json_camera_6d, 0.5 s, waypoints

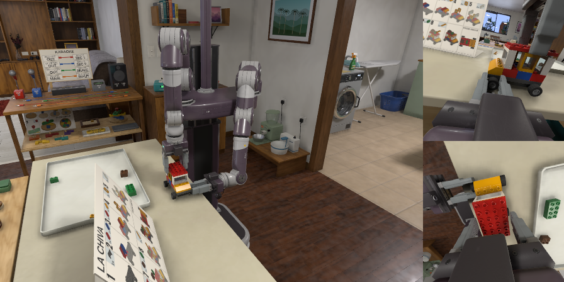R -149 110 1123, -2 90 44, -90 18 -41, 73. L -78 199 1121, -89 17 -43, -46 -36 81, 27. Base. Camera 662, 1 -91 -41
{"right": {"position": [-0.149, 0.110, 1.123], "rotation": [0.444, 0.404, -0.800, -0.896, 0.178, -0.408], "gripper": 0.073}, "left": {"position": [-0.078, 0.199, 1.121], "rotation": [0.012, -0.917, -0.398, -0.459, -0.359, 0.813], "gripper": 0.027}, "base": [0.000, 0.000, 0.000]}

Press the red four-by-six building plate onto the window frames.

{"right": {"position": [-0.151, 0.093, 1.121], "rotation": [0.445, 0.389, -0.807, -0.895, 0.179, -0.408], "gripper": 0.073}, "left": {"position": [-0.078, 0.199, 1.121], "rotation": [0.013, -0.917, -0.398, -0.458, -0.359, 0.813], "gripper": 0.000}, "base": [0.000, 0.000, 0.000]}
